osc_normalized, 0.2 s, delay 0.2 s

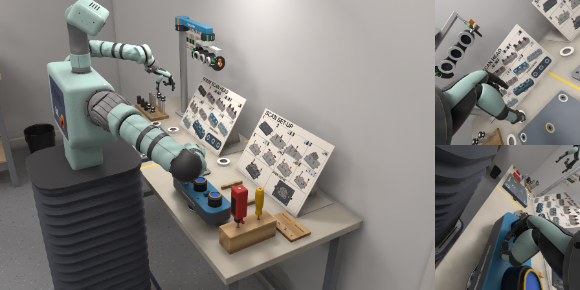R 300 -181 885, 0 0 -100, 26 96 0, 0, tips 15 29 90, 16 47 91, 5 36 58. L 442 299 1090, 0 1 -100, -100 9 0, 40, tips 13 -3 105, 13 -75 105, 6 -37 62. Base. Camera -284 -1411 1746, 45 77 -46, 86 -50 1

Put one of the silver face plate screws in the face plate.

[0.007, -0.006, -0.007, 0.000, 0.000, 0.000, 0.99, 0.000, 0.000, 0.000, 0.000, 0.000, 0.000, 0.000, 0.000, 0.000, 0.000, 0.000, 0.000, 0.000, 0.000, 0.000, 0.01, 0.000, 0.000, 0.000, 0.000, 0.000, 0.000, 0.000, 0.000, 0.000, 0.000, 0.000, 0.000]
